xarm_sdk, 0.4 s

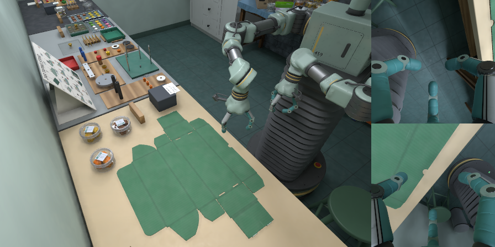R 584 -106 123, -1 0 -100, -100 7 1, 100, tips 0 -58 147, 50 29 147, -50 29 147. L 369 -37 113, 25 -2 -97, 97 -7 25, 46, tips 0 31 133, 27 -15 133, -27 -16 133. Base. Camera 1168 258 805, -46 -53 -72, -75 67 -2
right.set_servo_cartesian([584.0, -105.9, 123.3, 179.2, 0.0, -94.3])
right.set_gripper_position(596)
right.move_thumb(0.0, -58.2, 146.9)
right.move_index(49.8, 28.6, 146.9)
right.move_middle(-50.1, 28.6, 146.9)
left.set_servo_cartesian([368.9, -37.3, 113.1, 165.6, -0.1, 85.8])
left.set_gripper_position(273)
left.move_thumb(0.0, 30.8, 132.9)
left.move_index(26.7, -15.2, 132.5)
left.move_middle(-26.7, -15.6, 132.5)
base.move(0.0, 0.0, 0.0)

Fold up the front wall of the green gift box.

right.set_servo_cartesian([588.0, -105.7, 120.2, 179.0, 0.0, -94.3])
right.set_gripper_position(595)
right.move_thumb(0.0, -58.0, 146.9)
right.move_index(50.2, 28.7, 146.9)
right.move_middle(-50.5, 28.7, 146.9)
left.set_servo_cartesian([373.1, -37.2, 111.0, 165.9, -0.1, 85.8])
left.set_gripper_position(278)
left.move_thumb(0.0, 31.0, 132.5)
left.move_index(26.5, -15.7, 132.7)
left.move_middle(-26.1, -15.3, 132.6)
base.move(58.0, -3.4, -1.6)
